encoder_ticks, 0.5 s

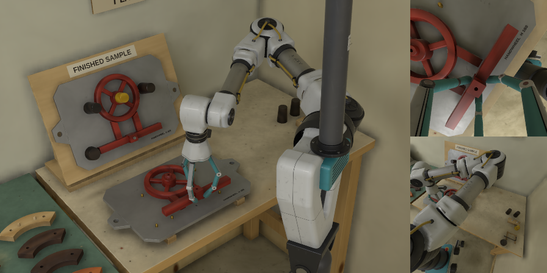R joints 110 38 -106 141 94 -77 -58, 383 -58 72, 0 0 -100, -94 35 0, 29, tips 0 -22 199, 18 11 199, -17 10 199. Torso joints 332. Base. Camera -320 1039 1141, 44 -71 -55, -86 -51 -2
3295,2480,845,3652,3116,1177,1383,29,0,-22,199,18,11,199,-17,10,199,332,0,0,2048

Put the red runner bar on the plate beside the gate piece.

3289,2474,842,3651,3107,1183,1384,14,0,-11,196,12,1,196,-11,1,196,332,0,0,2048
